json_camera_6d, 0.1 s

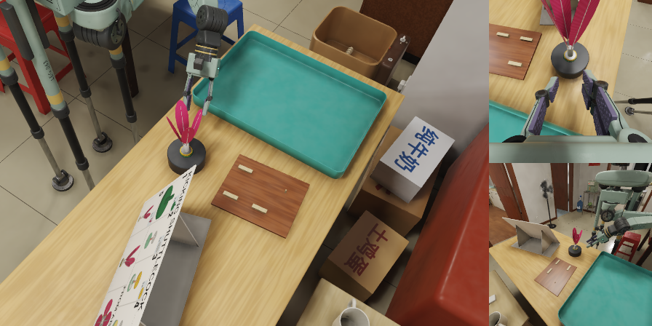R -140 -161 1279, -21 94 26, -97 -23 6, 42. Base. Camera 1115, 8 -54 -84
{"arm": {"position": [-0.140, -0.161, 1.279], "rotation": [-0.113, 0.238, -0.965, -0.972, -0.228, 0.058], "gripper": 0.042}, "base": [0.000, 0.000, 0.000]}

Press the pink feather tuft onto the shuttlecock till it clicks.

{"done": true}
